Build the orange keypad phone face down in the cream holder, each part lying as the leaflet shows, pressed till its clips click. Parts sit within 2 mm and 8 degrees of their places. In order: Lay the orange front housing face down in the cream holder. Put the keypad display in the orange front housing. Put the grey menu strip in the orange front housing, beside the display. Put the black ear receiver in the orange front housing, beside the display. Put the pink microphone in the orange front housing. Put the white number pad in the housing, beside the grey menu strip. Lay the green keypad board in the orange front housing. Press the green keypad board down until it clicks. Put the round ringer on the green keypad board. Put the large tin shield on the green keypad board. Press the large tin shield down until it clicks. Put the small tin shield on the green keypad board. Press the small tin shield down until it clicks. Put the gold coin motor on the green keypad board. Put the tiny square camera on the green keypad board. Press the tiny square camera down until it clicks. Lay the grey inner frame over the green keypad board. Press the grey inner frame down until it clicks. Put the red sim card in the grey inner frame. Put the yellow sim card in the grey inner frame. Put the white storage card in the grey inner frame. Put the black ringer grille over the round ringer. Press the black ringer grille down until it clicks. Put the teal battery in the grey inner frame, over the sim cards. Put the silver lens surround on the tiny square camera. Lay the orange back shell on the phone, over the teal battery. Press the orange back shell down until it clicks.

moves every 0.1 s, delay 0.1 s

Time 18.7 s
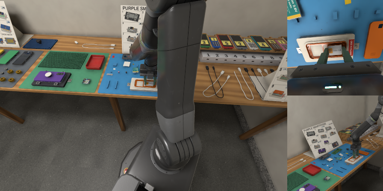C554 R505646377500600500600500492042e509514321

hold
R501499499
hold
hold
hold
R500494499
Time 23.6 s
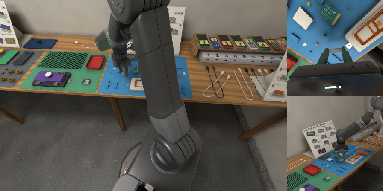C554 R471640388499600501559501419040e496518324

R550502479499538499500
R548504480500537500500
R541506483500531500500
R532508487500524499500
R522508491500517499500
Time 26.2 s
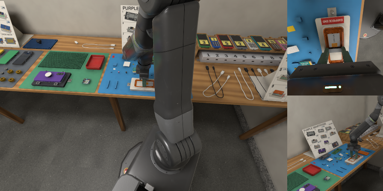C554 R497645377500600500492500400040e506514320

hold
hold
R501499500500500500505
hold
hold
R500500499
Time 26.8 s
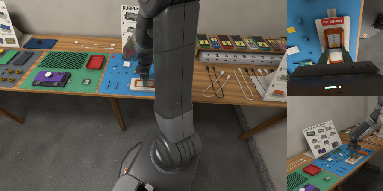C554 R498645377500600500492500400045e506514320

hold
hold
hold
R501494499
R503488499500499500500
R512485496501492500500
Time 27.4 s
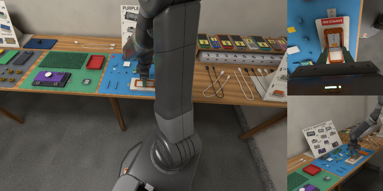C554 R498643377500600500492500400045e507513319

R524485492500483500467
R538487487500475500500
R547491485500469500500
R551495483500466500500
R552498483500466500500
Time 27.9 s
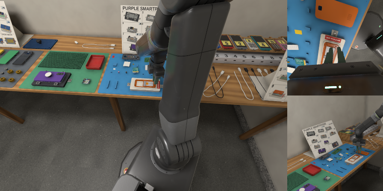C554 R517637371499600500538500408012e517509309

R552501483500466499500
R552505484500466499500
R552509484500466499500
R550513484500467499500
R541515487500471499500
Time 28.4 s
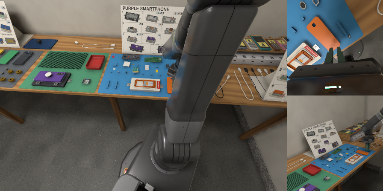C554 R544641362499600500585501447012e525509309

R530516490500477499500
R519515493500484499500
R512512496500490499500
R506507498500495499500
R502503499
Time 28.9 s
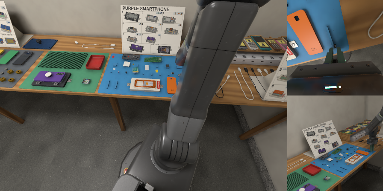C554 R554648359499600500596501472012e530511315

hold
hold
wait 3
R499500500
hold
hold
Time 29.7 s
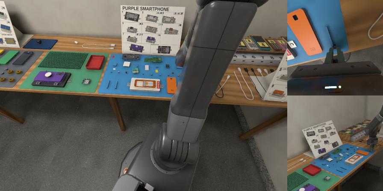C554 R554648359500600500596500472012e530511316

hold
R501501500500499500500
R501502501
R500504501500499500500
R500505501
R500504500
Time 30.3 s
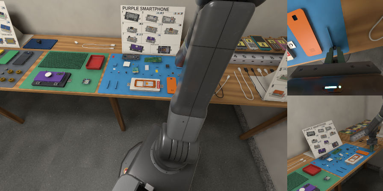C554 R554650359500600500597500474012e530512318

R500502499
hold
hold
R500500500500500500496
hold
hold
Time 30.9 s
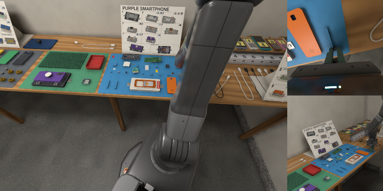C554 R554650359500600500597500474012e530512319

hold
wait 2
R500490499
R499481500
R492477502500499500500
R482478505500497500500
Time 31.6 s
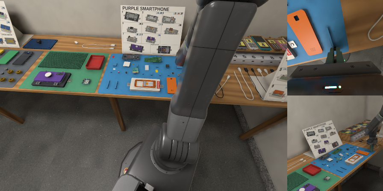C554 R554645360500600500597500474007e528510312

R469480510500496500500
R458483514500495500500
R453488516500494500500
R451494516500494500500
R451501517500494501500
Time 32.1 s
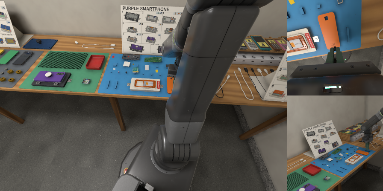C554 R534636367501600500598499483007e521508307

R452507517500495501500
R460511514500496501500
R470513510500496501500
R482513506
R490511503500498501500
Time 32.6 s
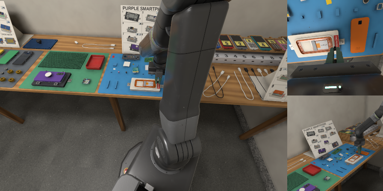C554 R514641374500600500600500491007e514511316

R495507501
hold
R500501500
hold
hold
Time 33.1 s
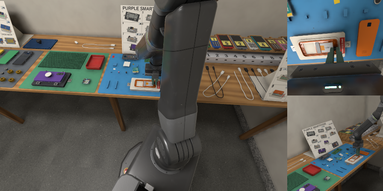C554 R511644375500600500600500492007e513512318

hold
hold
hold
R501499498
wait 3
R501500500
R501501500
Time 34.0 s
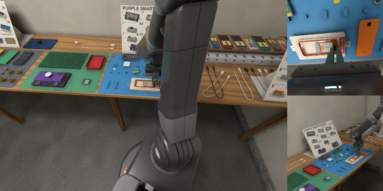C554 R512644374500600500600500492007e513512318

R500502500
R500503500
R500503500
R501502499
R501501499
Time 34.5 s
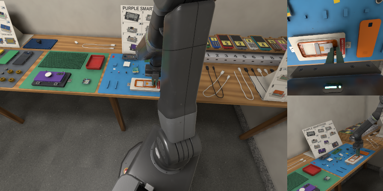C554 R512645375500600500600500492007e512513319

hold
hold
hold
R500500500
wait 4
R500499500
hold
R500500500
hold
R501500499500500500503
hold
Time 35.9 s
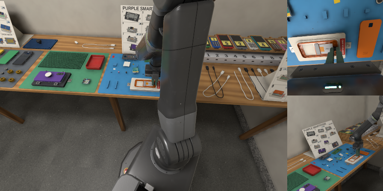C554 R512645375500600500600500492007e512513319

hold
hold
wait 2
R500494500
R499488501500498500500
R489485505501490500500
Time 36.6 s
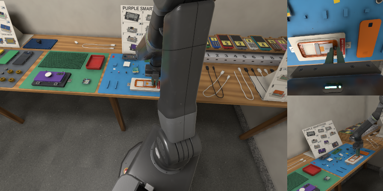C554 R512644375500600500600500492010e513512317

R477486511500481500500
R464488518500472500500
R455491523500465500500
R451494525500462500500
R451497525500462500500
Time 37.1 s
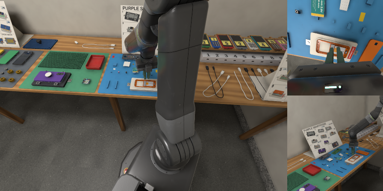C554 R495638384500600500592500538010e505514320

R451500525500462500500
R450503525500462501500
R451507525500462501500
R453510524501463501500
R461512519501468501500
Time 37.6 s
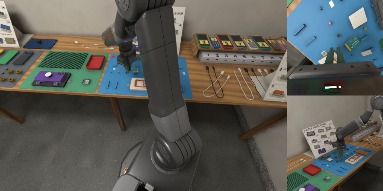C554 R468640398501600499545500589010e491523332

R470513515500475500500
R481511510500482500500
R489509506501488501500
R496506502
R499503500
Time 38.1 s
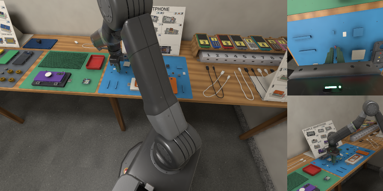C554 R456646404500600500509500600010e484529337

R500500499500500500500
hold
hold
hold
R501503500
R501506500
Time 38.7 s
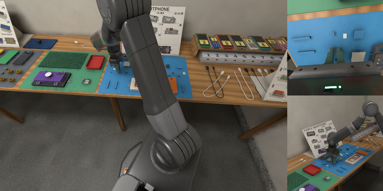C554 R456646404500600500509500600010e484530337

R500506499500499500500
R500502499
hold
R501499499500500500497
hold
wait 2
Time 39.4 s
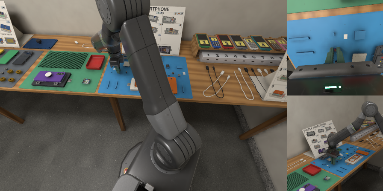C554 R456648404500600500508500600010e484530338

hold
hold
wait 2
R501492500
R502485499500502500500
R507483494500512500500
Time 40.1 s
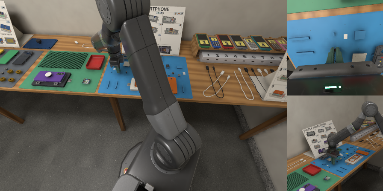C554 R456646404500600500509500600005e485529337

R514485487500524500500
R522487479500535500500
R528490474500543500500
R532494472500547500500
R532497471500547500500
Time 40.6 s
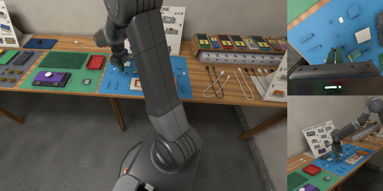C554 R466640395500600500562500579005e493520328

R531501471500547500500
R531504472500546500500
R527506476500540500500
R520508482500532500500
R513508488500522500500
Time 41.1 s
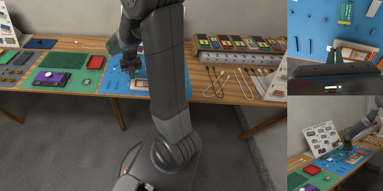C554 R481642381500600500599500510005e500515320

R508507492500514500500
R505504496499507500500
R503502498
R501500499500500500500
hold
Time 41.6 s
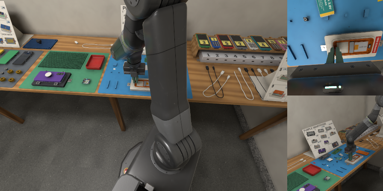C554 R484644378500600500600500492005e501515320

hold
hold
R501501500
R501503500
hold
hold
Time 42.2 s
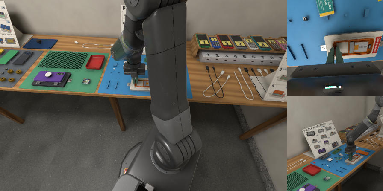C554 R484645378500600500600500492005e500516321

hold
hold
hold
hold
R501500499500500500504
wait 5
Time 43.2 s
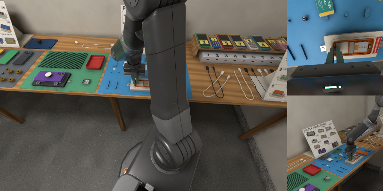C554 R484645378500600500600500492007e500516321

hold
R500494500
R500488501
R496484510
R492485522500501500539
R487488535500502500500
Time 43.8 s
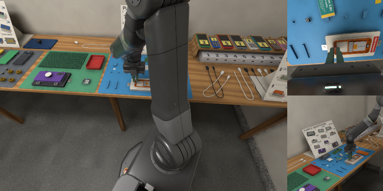C554 R483640381500600500600500492007e501515321

R484491544
R482495549500501500500
R482500550501502501500
R483505549501502501500
R483509546501502500500
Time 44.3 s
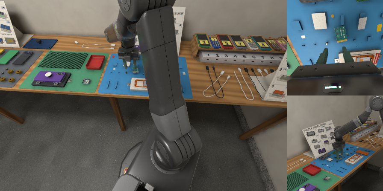C554 R474638406500600500599500488046e494525337

R486512538
R490513529
R494512518
R496510510500501501500
R498506504
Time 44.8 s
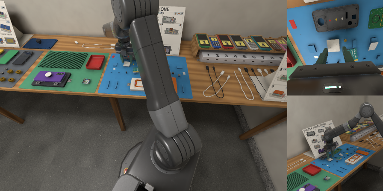C554 R468645422500600500599500487046e489535348

hold
R500500499
hold
hold
hold
R500502499
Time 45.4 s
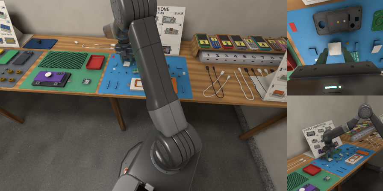C554 R468646423500600500599500486046e489536349

R500505500
R501505500
R501502499
hold
hold
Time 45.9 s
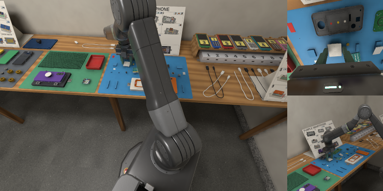C554 R468648423500600500599500486046e489537349

R500499499500500499495
hold
hold
hold
hold
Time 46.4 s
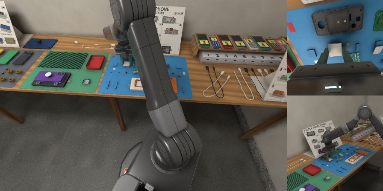C554 R468648423500600500599499486042e488537349

hold
R501486499
R501473498
R504469493
R508473485
R514475473500499500500
R518477463
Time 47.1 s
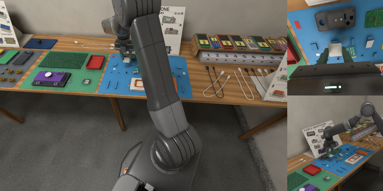C554 R470636419500600500599500486042e493528340

R521483457500498500500
R523490455
R524497454500499500500
R523503454500499500500
R522512456500498500500
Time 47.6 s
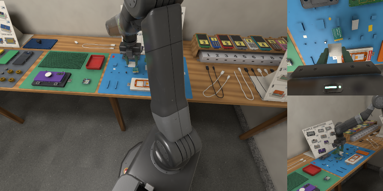C554 R481630396500600501599500489042e502516322

R521518459
R517521468499499500500
R512521478
R507518487
R504513492500499500500
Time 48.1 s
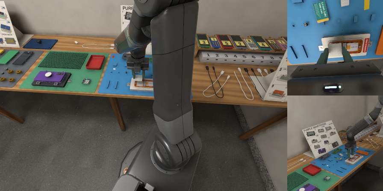C554 R490640379500600500600500491042e504514318

R502507496
R501503498500500500500
hold
hold
hold
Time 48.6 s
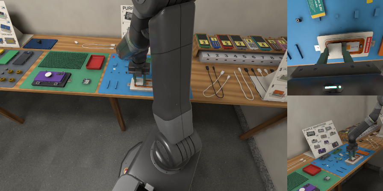C554 R490643378500600500600500492042e504514319

R501503500
R501506500
R501505499
R501502499
hold
hold
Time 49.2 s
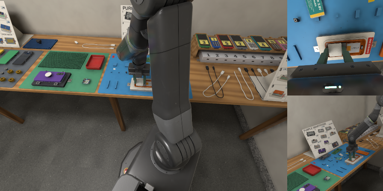C554 R490645378500600500600500492042e503515321

hold
R501500500500500500505
hold
hold
R500499499
hold
